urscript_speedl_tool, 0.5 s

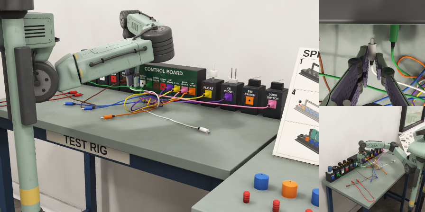R -98 331 1558, 4 100 5, 82 0 -57, 11. Base. Camera 394, 0 26 96, 100 -1 0

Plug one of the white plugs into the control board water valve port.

speedl(in_tool([0.003, -0.002, 0.003, 0.00, 0.01, -0.01]), a=5)
rq_move(254)
set_base([0.000, 0.000, 0.000])
